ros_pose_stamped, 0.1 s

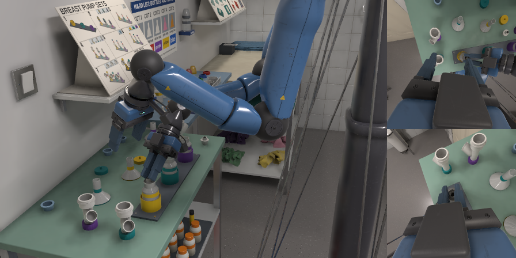R 468 238 937, 19 72 -67, 97 -26 0, 17. L 488 318 1080, 40 -14 -91, -35 -94 0, 70. Base. Camera 44 1126 1485, 28 -88 -39, -95 -30 -2
right_pose: {position: {x: 0.4680, y: 0.2380, z: 0.9367}, orientation: {x: -0.725, y: -0.557, z: -0.321, w: 0.247}}
right_gripper: {position: 0.0171}
left_pose: {position: {x: 0.4877, y: 0.3176, z: 1.0805}, orientation: {x: 0.961, y: -0.172, z: 0.214, w: 0.036}}
left_gripper: {position: 0.0704}
base: {forward: 0.0000, left: 0.0000, turn_left: 0.000}

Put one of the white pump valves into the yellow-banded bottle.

right_pose: {position: {x: 0.4681, y: 0.2379, z: 0.9367}, orientation: {x: -0.725, y: -0.557, z: -0.322, w: 0.246}}
right_gripper: {position: 0.0401}
left_pose: {position: {x: 0.4879, y: 0.3177, z: 1.0807}, orientation: {x: 0.961, y: -0.172, z: 0.214, w: 0.036}}
base: {forward: -0.0001, left: 0.0001, turn_left: 0.000}
